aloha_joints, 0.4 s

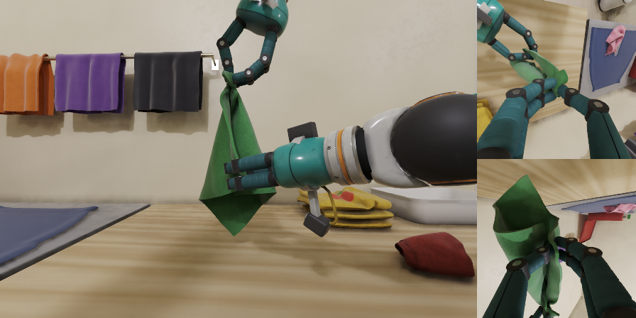R joints 90 64 -72 133 -5 -38 -9, 502 42 932, 59 79 -17, -80 59 -6, 0, tips 0 -8 146, 12 4 147, -12 5 148. L joints 166 23 -127 54 -44 105 131, 540 50 1103, 2 43 -90, 1 90 43, 0, tips 0 9 145, 12 -7 145, -12 -7 145. Torso joints 362. Base. Head 6 0. Camera 182 9 956, 100 10 0, 10 -100 0
[2.891, 0.409, -2.218, 0.938, -0.775, 1.841, 2.293, 0.00, 0.000, 0.009, 0.145, 0.012, -0.007, 0.145, -0.012, -0.007, 0.145, 1.576, 1.110, -1.261, 2.329, -0.094, -0.662, -0.153, 0.00, 0.000, -0.008, 0.146, 0.012, 0.004, 0.147, -0.012, 0.005, 0.148, 0.362, 0.000, 0.000, 0.000, 0.098, 0.000]

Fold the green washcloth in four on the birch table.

[2.883, 0.550, -2.037, 1.156, -0.930, 1.782, 2.259, 0.00, 0.000, -0.003, 0.139, 0.012, 0.001, 0.142, -0.012, 0.001, 0.141, 1.717, 1.226, -1.359, 2.377, 0.090, -0.614, -0.241, 0.00, 0.000, 0.010, 0.137, 0.012, -0.010, 0.140, -0.012, -0.009, 0.140, 0.362, 0.000, 0.000, 0.000, 0.098, 0.001]
